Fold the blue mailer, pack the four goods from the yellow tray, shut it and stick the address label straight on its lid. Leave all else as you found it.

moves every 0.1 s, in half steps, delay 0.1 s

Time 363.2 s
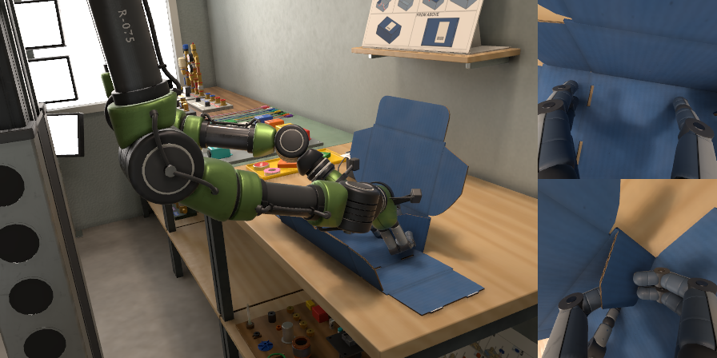C519 R555618483555575537491550414003t500496631i512515622m488518626e452548416 L534620510543586528550504413126t500575646i512426647m488425646e420548518

R487524501
R490524502 Lt500489504m500530507
R490524502
hold
Lm500530507
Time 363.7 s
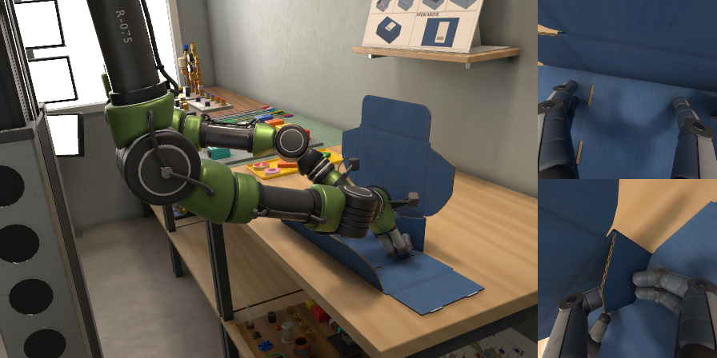C519 R554619482554575538491551414002t500497631i512515621m488516627e451548416 L534620510543586528550504413126t500574646i512426647m488425646e420548518

Lt500490504
hold
hold
L492516501t500489500i500509500m500518502
L487502499t500488500i500512500m500516501
R496520506 L472474496i500511500m500514501
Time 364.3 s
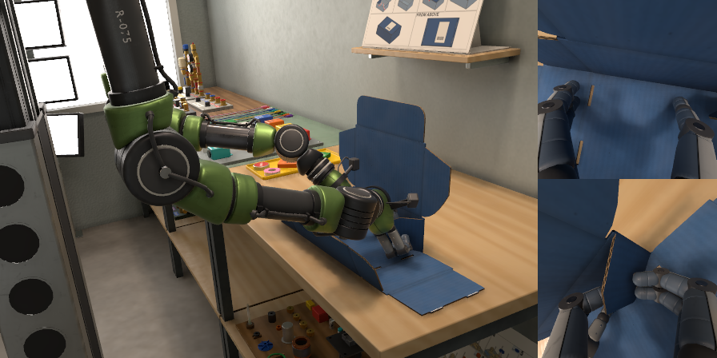C519 R553619482554575538491551414002t500497631i512515621m488516627e451548416 L534620510543586528550504413126t500573645i512431647m488427646e420548518

L458442493498502501500t500487500i500511499m500515501
R493520505 L451414492506508498500t500488500i500511500m500513501
L445406492517518495500t500489500i500511500m500512500
L449418493536536492500t500489500i500512500m500512500
L458436493550554490500t500488498i500512497m500511497
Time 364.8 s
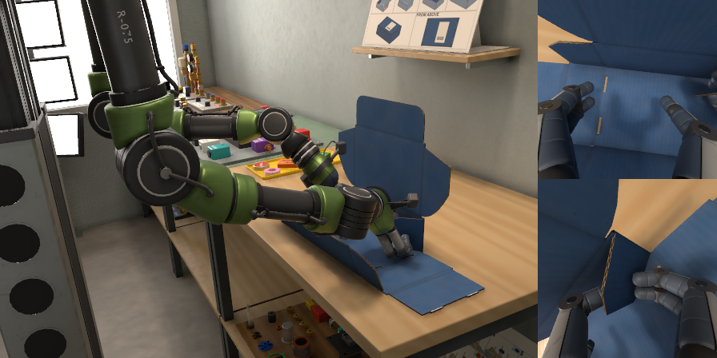C519 R553619482554575538491550414001t500497631i512514621m488516627e451548415 L526608508545584530545507411088t500554646i512448647m488448647e410548519

L465450495562566488500t500489494i500512492m500512492
L467458498566572488500t500488488i500513486m500513486
L462464503566578486500t500487486i500512487m500512487
L458472509565580489500t500493496i500501500m500501500
L452480515563582489500t500490497i500506499m500506499
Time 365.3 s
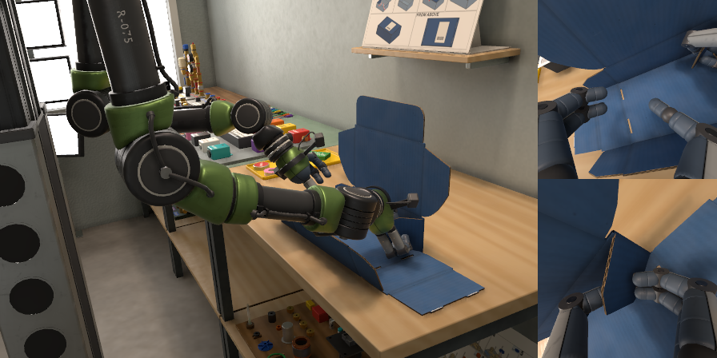C519 R553619482554575538491550414001t500497631i512514621m488516627e451548415 L518597508569563534501546411049t500534633i512468634m488468634e395546523

L449484519561584490500t500499498i500499499m500500499
L448486521557586492500t500495497i500505496m500505496
L448486521553588493500t500492495i500507496m500507496
L448486521552590494500t500501498i500500498m500499498
L448488521550592495500i500499498m500499498
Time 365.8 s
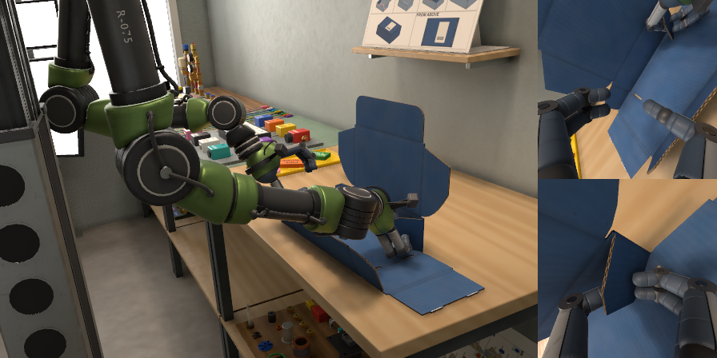C519 R553619482554575538491550414001t500497631i512514621m488516627e451548415 L510594511585550514466574442036t500526630i512473632m488473632e384544522

L447492519546594496500
L449498517544594497500
L449506512540596499500
L449512508539598499500
L451516507535600501500
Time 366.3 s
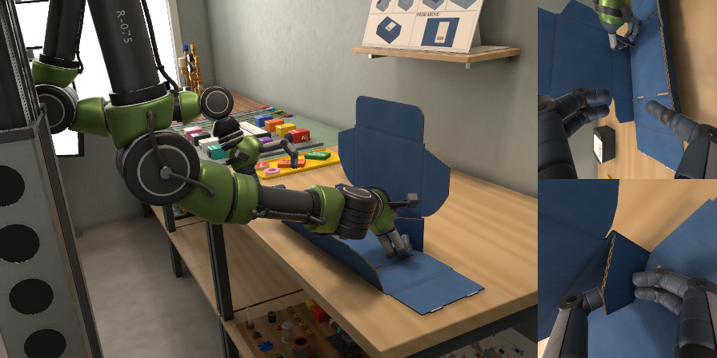C519 R553619482554575538491550414001t500497631i512514621m488516627e451548415 L498593514581550470448585501044t500531630i512470630m488471630e379541511

L450520505531600502500
L457522505528600504500
L464528502523598504500
L481546495517588504500
L497566486510572503500
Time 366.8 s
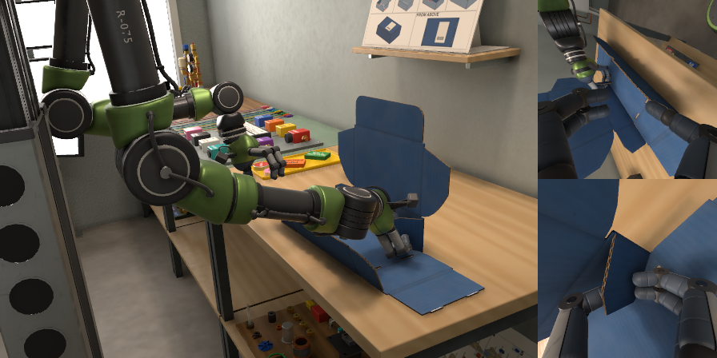C519 R553619482554575538491550414001t500497631i512514621m488516627e451548415 L490597513553559439461581544044t500531630i512470630m488470630e386544509

L506572482505548502500
L510564483
L507548486
L505534491
hold
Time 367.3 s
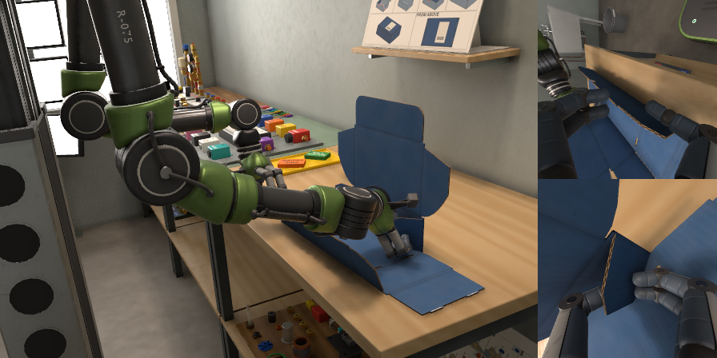C519 R553619482554575538491550414001t500497631i512514621m488516627e451548415 L490609510534561429474579555044t500531630i512470630m488470630e395546513

hold
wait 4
L503502501
L503504503
hold
hold
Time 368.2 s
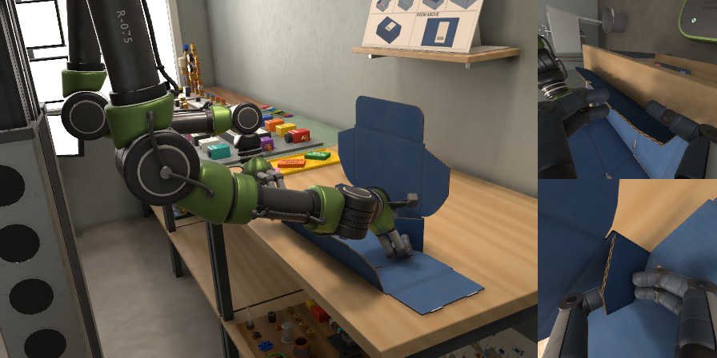C519 R553619482554575538491550414001t500497631i512514621m488516627e451548415 L490611509534562429474579556044t500531630i512470630m488470630e396546513

hold
hold
L503502507t500502500i500498500m500497500
L508502514
L521498524503500501500i500498500m500498500
L534494529503500503500
